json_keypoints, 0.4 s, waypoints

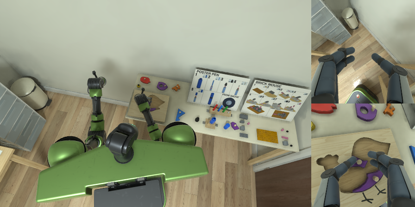R 616 -167 824, 33 -53 -79, -52 -79 31, 28, tips 0 -24 145, 12 19 145, -12 23 146. L 698 220 993, 41 49 -77, 49 -83 -27, 39, tips 0 29 145, 12 -27 146, -12 -27 146. Base. Camera -128 -58 2176, 45 -11 -88, -16 -99 4
{"right": {"points": [577.3, -104.1, 918.8, 629.0, -147.9, 816.9, 603.8, -186.3, 832.1], "thumb": [0.0, -24.3, 144.9], "index": [11.5, 18.9, 145.4], "middle": [-11.5, 23.5, 146.3]}, "left": {"points": [648.2, 161.2, 1084.5, 712.1, 195.9, 984.5, 683.2, 245.0, 1000.7], "thumb": [0.0, 28.9, 145.1], "index": [11.5, -27.5, 146.4], "middle": [-11.5, -27.5, 146.4]}, "base": [0.0, 0.0, 0.000]}

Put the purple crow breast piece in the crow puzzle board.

{"right": {"points": [555.2, -168.9, 985.1, 604.4, -213.8, 881.0, 567.6, -256.8, 899.0], "thumb": [0.0, -28.5, 145.9], "index": [11.5, 27.1, 146.4], "middle": [-11.5, 28.2, 146.1]}, "left": {"points": [648.1, 161.1, 1084.3, 712.0, 196.0, 984.4, 683.1, 245.1, 1000.7], "thumb": [0.0, 29.0, 145.1]}, "base": [0.1, 0.1, 0.000]}
